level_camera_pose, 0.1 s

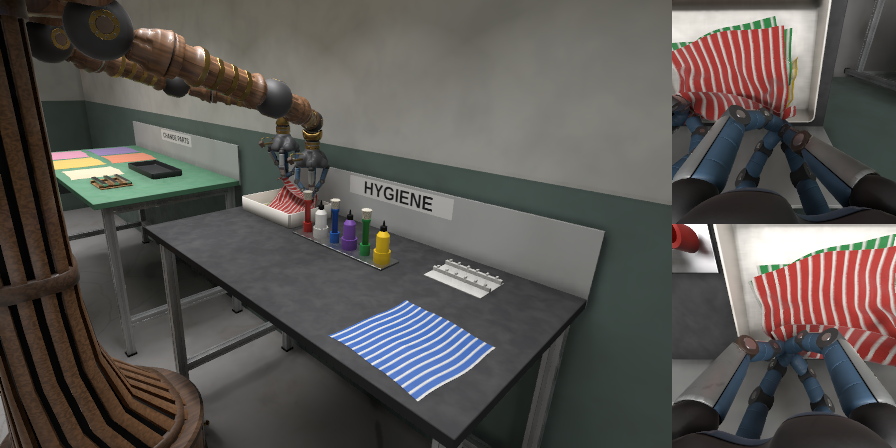R -86 432 1609, 0 100 0, 2 0 100, 12, tips 0 -8 176, 15 -1 170, 2 23 173, 3 4 175. L -215 393 1743, 1 100 0, -100 1 2, 0, tips 0 -2 178, 14 -1 169, 3 -14 170, -9 -9 183. Base. Camera 529, 1 33 94, 100 -2 0
R478608652500600500502500600012t500500500i500500500m500500500r500500500 L446598686501600500400501502000t500500500i500500500m500500500r500500500 B500500500

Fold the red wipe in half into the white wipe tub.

R478608652500600500502500600000t500524482i480502485m498471480r533496469 Lt500471478i483501488m497519487r555509457
